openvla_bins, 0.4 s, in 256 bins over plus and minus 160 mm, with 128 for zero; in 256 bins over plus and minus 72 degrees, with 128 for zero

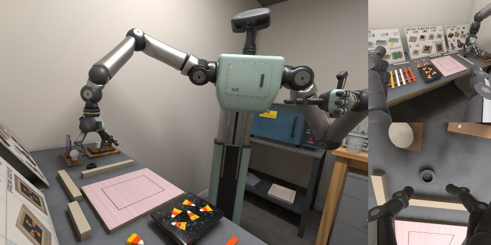R -382 117 708, -8 98 17, 52 -10 85, 51, tips 0 -35 145, 23 103 129, 0 34 147, -23 103 129. L 387 -63 517, -95 5 -32, -32 -13 94, 126, tips 0 76 145, 23 -74 147, 0 -74 147, -23 -74 147. Base. Camera 338, 8 -98 -17

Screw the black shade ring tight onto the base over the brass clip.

126 144 129 128 127 127 105 128 128 128 128 128 128 128 128 128 128 128 128 128 128 128 128 128 128 255 128 128 128 128 128 128 128 128 128 128 128 128 128 128 128
